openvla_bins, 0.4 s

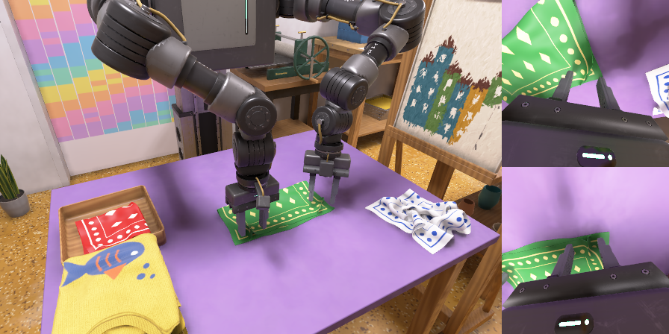R 4 139 736, 0 85 52, -89 24 -38, 44. L 187 80 829, -3 93 37, 97 11 -20, 44. Base. Camera 1335, 0 -85 -52

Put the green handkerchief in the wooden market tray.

126 108 121 125 130 126 103 129 109 118 130 149 142 103 128 128 128
